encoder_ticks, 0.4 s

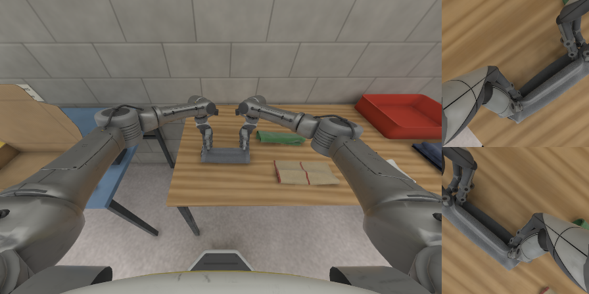R joints 66 31 -68 68 89 -86 43, 644 -118 49, -77 7 -63, 63 13 -76, 1, tips 16 37 136, 26 53 135, 5 56 135, -11 51 131. L joints 73 26 -78 63 97 -80 45, 648 64 47, -77 -7 -63, -64 14 76, 3, tips 16 -37 135, 25 -54 136, 7 -58 134, -11 -50 130. Torso joints 747. Base. Head 0 49. Camera 136 0 643, 66 0 -75, 0 -100 0
2804,2404,1273,2820,3065,1073,2542,1,16,37,136,26,53,135,5,56,135,-11,51,131,2876,2346,1164,2766,3148,1143,2556,3,16,-37,135,25,-54,136,7,-58,134,-11,-50,130,747,0,0,2048,2049,2601

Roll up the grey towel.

2805,2396,1270,2798,3060,1076,2528,0,22,79,117,19,33,126,5,46,130,-12,51,131,2875,2338,1163,2743,3145,1141,2542,0,21,-75,117,19,-33,125,6,-50,130,-11,-49,129,747,0,0,2048,2048,2601
